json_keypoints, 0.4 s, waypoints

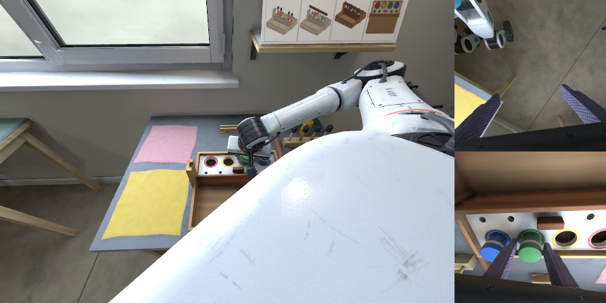R 353 -360 66, 26 -33 -91, 78 62 0, 55. L 341 371 262, 0 0 -100, 0 100 0, 128. Base. Head -42 50. Camera 127 -52 550, 48 -43 -77, -67 -74 0
{"right": {"points": [321.3, -319.8, 175.1, 323.7, -382.6, 66.3, 382.3, -336.4, 66.5]}, "left": {"points": [340.8, 371.3, 381.9, 340.8, 445.3, 261.9, 340.9, 297.3, 261.9]}, "base": [0.0, 0.0, 0.000], "head": [-0.733, 0.874]}

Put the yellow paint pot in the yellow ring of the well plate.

{"right": {"points": [321.7, -319.5, 179.1, 324.6, -381.5, 70.3, 381.5, -337.4, 70.5]}, "left": {"points": [340.7, 371.3, 381.9, 340.7, 445.3, 261.9, 340.8, 297.3, 261.9]}, "base": [0.1, 0.1, 0.000]}
